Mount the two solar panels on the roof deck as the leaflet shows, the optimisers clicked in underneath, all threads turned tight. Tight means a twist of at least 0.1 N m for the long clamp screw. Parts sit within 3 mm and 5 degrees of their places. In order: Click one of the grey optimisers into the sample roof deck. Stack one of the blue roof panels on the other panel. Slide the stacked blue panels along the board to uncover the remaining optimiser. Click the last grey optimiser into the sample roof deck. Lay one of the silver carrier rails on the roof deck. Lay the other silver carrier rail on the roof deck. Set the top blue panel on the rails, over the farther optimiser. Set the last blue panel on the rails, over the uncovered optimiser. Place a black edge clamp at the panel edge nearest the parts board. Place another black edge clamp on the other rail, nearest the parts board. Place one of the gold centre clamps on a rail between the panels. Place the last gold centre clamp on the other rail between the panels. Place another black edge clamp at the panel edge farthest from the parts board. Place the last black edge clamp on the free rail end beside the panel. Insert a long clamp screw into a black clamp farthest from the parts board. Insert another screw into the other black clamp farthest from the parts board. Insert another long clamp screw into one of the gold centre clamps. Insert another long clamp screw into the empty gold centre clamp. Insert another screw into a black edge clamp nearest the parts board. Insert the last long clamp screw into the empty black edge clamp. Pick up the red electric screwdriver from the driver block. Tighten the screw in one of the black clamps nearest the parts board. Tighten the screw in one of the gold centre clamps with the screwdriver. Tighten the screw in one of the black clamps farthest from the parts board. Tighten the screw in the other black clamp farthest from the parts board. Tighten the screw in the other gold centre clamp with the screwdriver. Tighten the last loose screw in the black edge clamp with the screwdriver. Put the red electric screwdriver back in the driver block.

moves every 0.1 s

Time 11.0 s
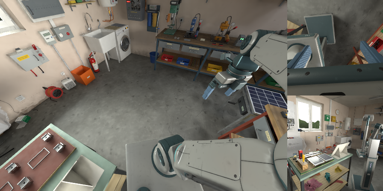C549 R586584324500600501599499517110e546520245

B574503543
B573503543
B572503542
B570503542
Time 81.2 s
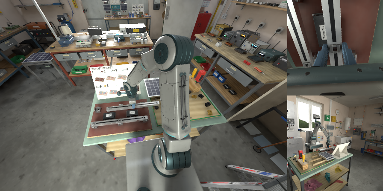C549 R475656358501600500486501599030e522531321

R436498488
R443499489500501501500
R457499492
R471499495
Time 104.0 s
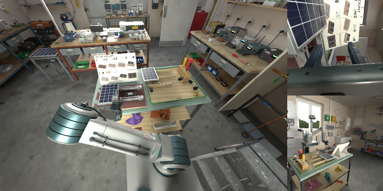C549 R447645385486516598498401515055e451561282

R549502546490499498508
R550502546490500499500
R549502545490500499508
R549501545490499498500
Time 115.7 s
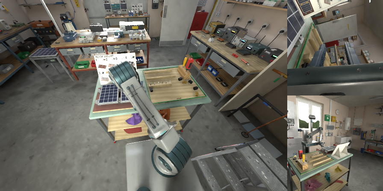C549 R494640408507496600516401495042e480557330

R552503545497508505504
R555505541495508505500
R558505536494508504500
R560507532493508504500
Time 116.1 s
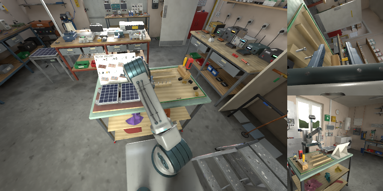C549 R517641427519502598522403498046e493558339

R562509528492508504503
R564510524492508504500
R565511519491508505500
R566512514489508506500
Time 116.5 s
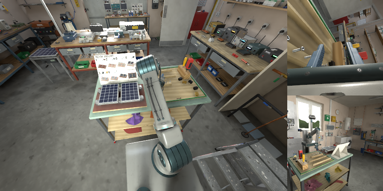C549 R547645439531517594529405507049e506560346

R566514508488508506504
R567515503487509506500e541498507
R567516498486509507500e543497505
R566516493486509509500
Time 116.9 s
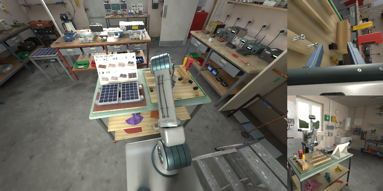C549 R576652442540537584540411520053e523559349

R564517487485509510503
R562516480484509510500
R560516473483509511500
R558516467483510512500
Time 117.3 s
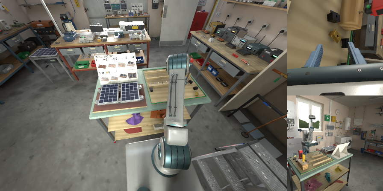C549 R603659434543560567556424533056e543558348

R556515461483510513500
R552513457482510514500
R547509452482510516503
R541506448483510517500
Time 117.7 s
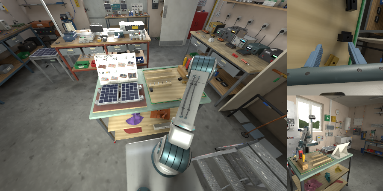C549 R625665416536583543575447540059e566556339

R535502443483510518500e541499475
R530499439482511519500e533501477
R525497440483510519500e530504479
R523496442485510518500
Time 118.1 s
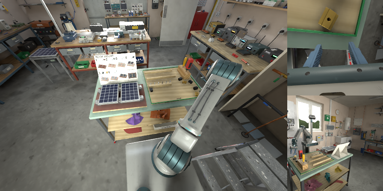C549 R639664391516597516591479537059e582556328

R518497452487508515500
R512498465490506511500
R507498480494503506500
R503499491
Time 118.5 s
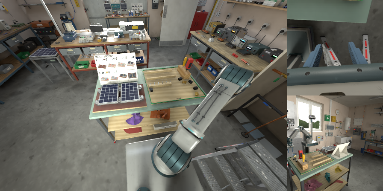C549 R645663375501600501595499530059e589559324

hold
R499501500500501500500
hold
R500500500500500500500
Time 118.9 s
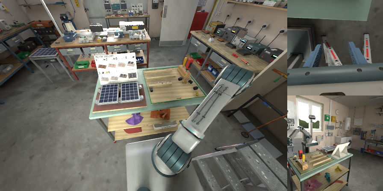C549 R645663375500600501596500529059e589559324

hold
B501500500
B508500500
B520500500
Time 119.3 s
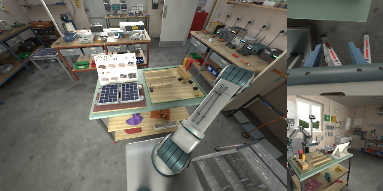C549 R645663375500600501596500529059e589559324

B534500500
B547500500
B556500500
B561500499
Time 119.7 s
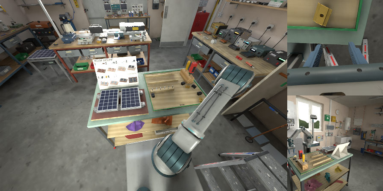C549 R645663375500600501596500529059e590559321

B562500499
B560500499
B554500500
B544500500
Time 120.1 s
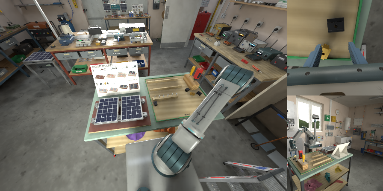C549 R645663375500600500596500529059e590559321

B532500500
B518500500
hold
hold
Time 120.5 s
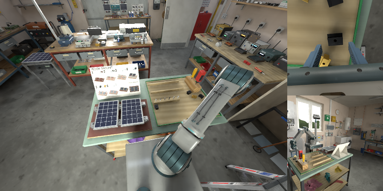C549 R645663375500600500596500529059e589559324

hold
hold
hold
hold
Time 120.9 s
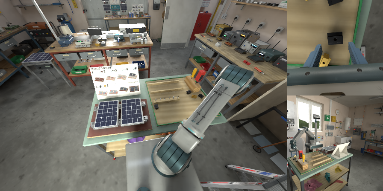C549 R645663375500600500596500529059e589559324

hold
R500508501
R500515501500499500496
R500519501
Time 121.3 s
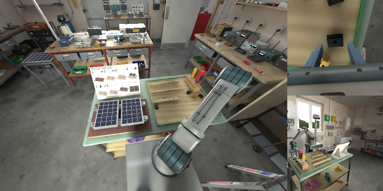C549 R645667375500600500595500530055e590561325

R500519501499499500500
R500517500
R500513500
R500508499
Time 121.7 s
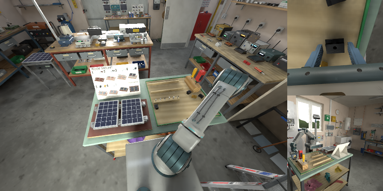C549 R645674375500600499595500531055e592565327

R500503500
hold
R500500500501500500460
R500500500501500500460
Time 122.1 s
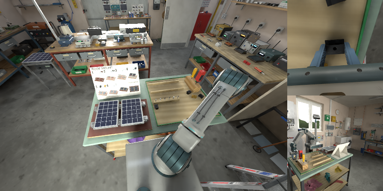C549 R646674375500600500595500530040e592565327

R500500500500500500461
hold
hold
hold
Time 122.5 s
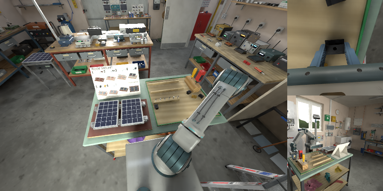C549 R646675375500600500595500531039e592565327

R496491500500499500500
R489482500500497500500
R471481499500492500500
R452487499500487500500
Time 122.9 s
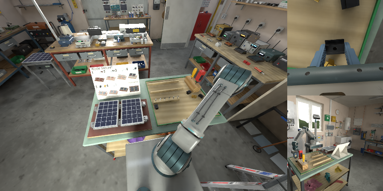C549 R637669375500600500592500538039e588559325

R438491499500484500500
R433491499500482501500
R432491498499482501500
R432492498499482500500
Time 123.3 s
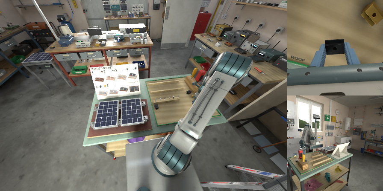C549 R613665375500600500581500558039e575546323

R431492499500481500500
R431491499500481501500
R432491498500482501500
R432492498500482500500
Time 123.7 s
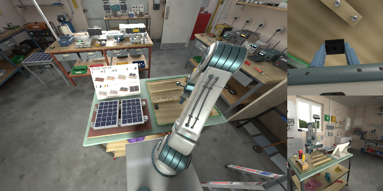C549 R579662374500600500560500580039e562537321

R432492499500481500500
R432492499499481501500
R433492499499482501500
R432492499500482500500
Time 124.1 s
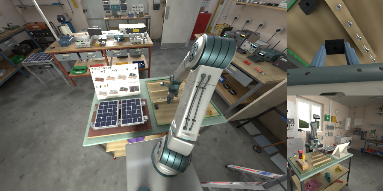C549 R550658373500600500536500593039e549531319

R431491500500482500500
R432491499500482500500
R433492499500481501500
R433492499500481501500
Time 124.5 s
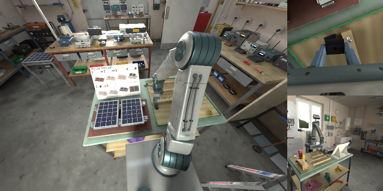C549 R524655373500600500512500599039e537529318

R437492499500483500500
R443493500500485500500
R457495499500489501500
R471497500500492501500
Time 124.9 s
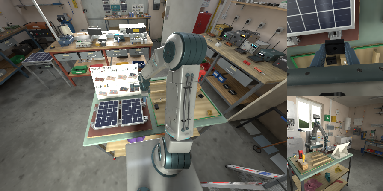C549 R499652372500600500489500599039e529529319

R486498500
R496499500
R500500500500500500500
hold
R500501500
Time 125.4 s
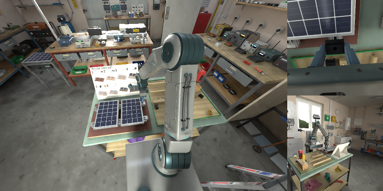C549 R497652372500600500486500599039e527530320

R501507501500499500500
R503514501
R502516501
R501515500
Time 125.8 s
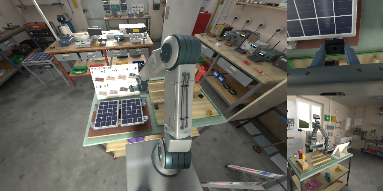C549 R497656373500600500485500599039e527532323

R500511499
R500509499
R500506500
R500504500
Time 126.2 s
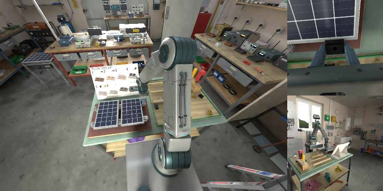C549 R497661373500600500485500599039e526534325

R500502500
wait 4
R501500500
hold
hold
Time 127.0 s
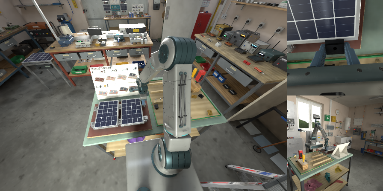C549 R497661373500600500485500599039e526534326

hold
R501500500500500500514
hold
hold
hold
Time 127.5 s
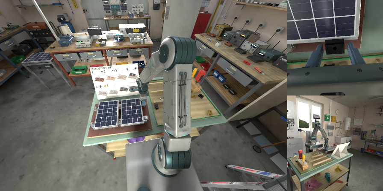C549 R498661373500600500485500599053e526534326

R500495500
R501487500
R507481499
R515481498500499500500
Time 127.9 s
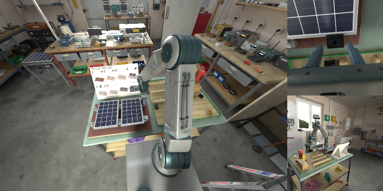C549 R500656372500600500485500599053e528532323

R529490497
R544502496500499500500
R551510495
R549513495500499500500
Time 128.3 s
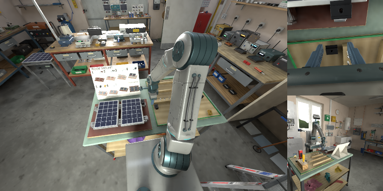C549 R518657371500600500484500599053e536529319

R540511496
R529508497500499500500
R518504498
hold
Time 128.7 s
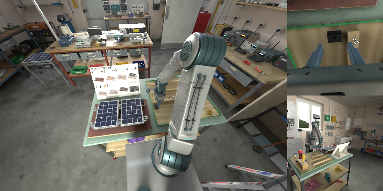C549 R529660370500600500483500599053e542530319

R501500500
hold
hold
R499510500
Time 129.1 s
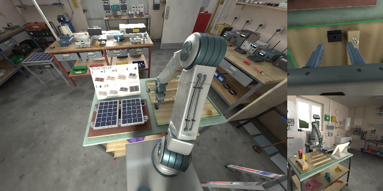C549 R529660370500600500483500599053e542530319

R499520500500500500494
R499523500
R500519499
R500516499
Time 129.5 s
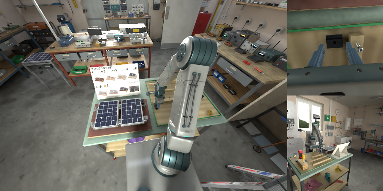C549 R529669369500600500483500599047e542534325

R500515500
R500513500
R500511500
R500507499
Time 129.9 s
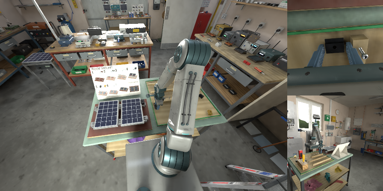C549 R529674369500600500483500599047e541538330

R500503500
R500501500
hold
R500500500500500500460
R500500500500500500460
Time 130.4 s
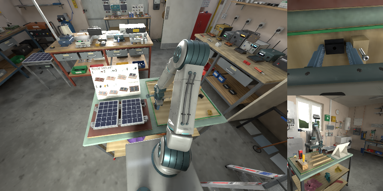C549 R529675369500600500483500599047e541538330

R500500500500500500460
R500500500500500500490
R500500500500500500490
R500500500500500500490
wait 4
R498490497
R494480493
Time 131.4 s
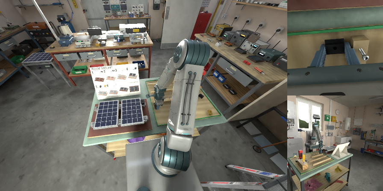C549 R528674369500600500483500599039e541537329

R484475480
R473475467499501500500
R464474459
R462473455500501500500
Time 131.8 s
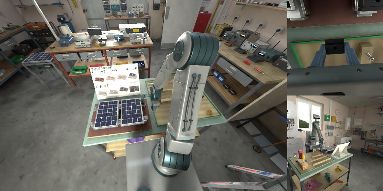C549 R518663357500600500484500599039e535528316

R464475456500502500500
R468478461
R475483470499501500500
R483488480
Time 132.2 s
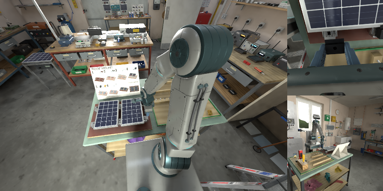C549 R505653341500600500486500599039e528520300

R491494490
hold
hold
hold
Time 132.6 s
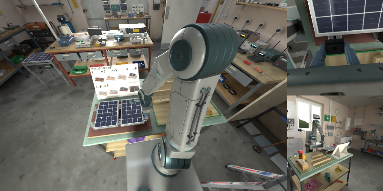C549 R502652338500600500486500599039e528519297

R500508500
R500515499500501500500
R500517500
R500515500
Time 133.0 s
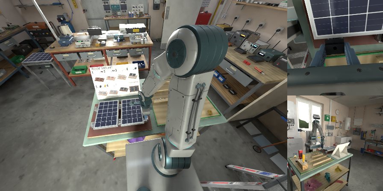C549 R502657338500600500487500599039e527521302

R500512500
R500509500
R500506500
R501504500
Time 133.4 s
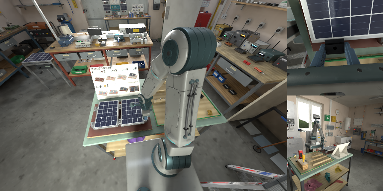C549 R502661338500600500487500599039e525523307

hold
hold
hold
R500500500500500500514
hold
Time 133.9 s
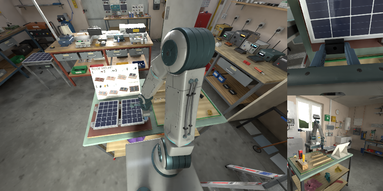C549 R502662338500600500487500599041e525523308

hold
hold
R501494500
R502485500
